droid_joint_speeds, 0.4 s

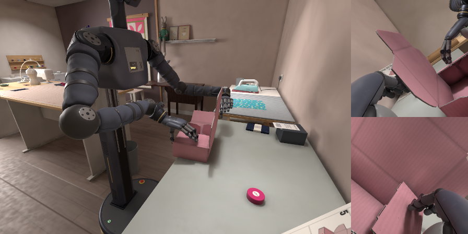R joints 43 43 -94 128 -15 -78 89, 417 -90 946, 31 5 -95, 94 15 31, 96, tips 15 -9 123, 21 98 126, 4 106 126, -12 107 121, -28 104 102. L joints 26 28 -8 65 106 -86 -88, 542 209 986, 10 -63 -77, -12 76 -64, 96, tips 15 12 123, 21 -99 125, 4 -106 126, -13 -107 121, -28 -105 102. Torso joints 834. Base. Camera 637 -700 1316, -37 85 -37, 92 39 -1

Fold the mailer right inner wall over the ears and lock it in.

[0.09, 0.01, 0.04, 0.00, 0.41, 0.09, -0.17, 0.02, 0.000, 0.000, 0.000, 0.000, 0.000, 0.000, 0.000, 0.000, 0.000, 0.000, 0.000, 0.000, 0.000, 0.000, 0.000, -0.06, 0.02, 0.03, 0.06, 0.01, 0.03, 0.02, 0.00, 0.000, 0.000, 0.000, 0.000, 0.001, 0.000, 0.000, 0.000, 0.000, 0.000, 0.000, 0.000, 0.000, 0.000, 0.000, 0.000, 0.000, 0.000, 0.000]
